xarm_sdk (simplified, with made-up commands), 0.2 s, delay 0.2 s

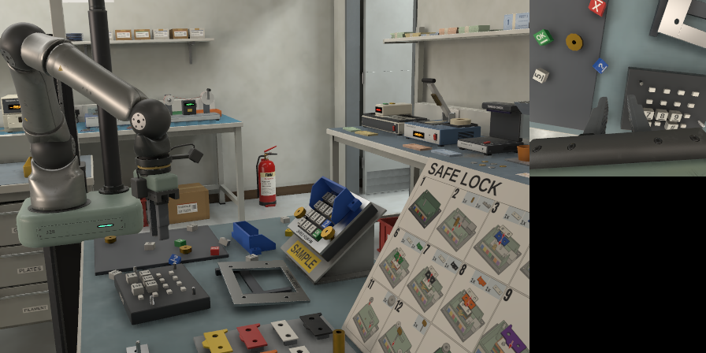R 559 218 92, 1 0 -100, 95 30 1, 27. Base. Camera 1634 119 428, -94 28 -21, 29 96 -3
arm.set_servo_cartesian([558.7, 217.9, 91.9, 179.6, 0.1, 107.6])
arm.set_gripper_position(209)
base.move(0.0, 0.0, 0.0)

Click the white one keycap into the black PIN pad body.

arm.set_servo_cartesian([451.6, 263.6, 92.1, 179.7, 0.0, 117.0])
base.move(0.0, 0.1, 0.0)
